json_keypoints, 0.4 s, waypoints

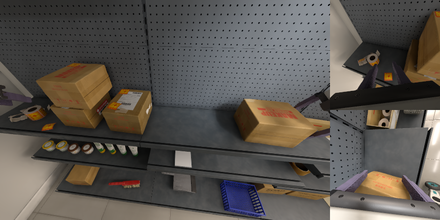R 552 -593 988, 31 2 -95, -95 8 -31, 128. L 484 671 1087, 66 31 -68, 43 -90 -1, 54. Base. Head 5 41. Camera 154 6 1371, 75 6 -66, 8 -100 0
{"right": {"points": [514.1, -595.8, 1101.5, 621.8, -599.0, 1010.6, 481.9, -586.9, 964.6]}, "left": {"points": [405.2, 633.1, 1168.7, 500.0, 637.2, 1086.3, 468.3, 704.5, 1086.8]}, "base": [0.0, 0.0, 0.000], "head": [0.080, 0.719]}

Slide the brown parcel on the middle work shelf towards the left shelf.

{"right": {"points": [521.3, -551.4, 1089.9, 629.1, -550.8, 999.1, 488.9, -544.2, 952.9]}, "left": {"points": [384.7, 550.6, 1191.9, 469.3, 563.8, 1107.2, 463.8, 583.6, 1107.2]}, "head": [0.079, 0.718]}
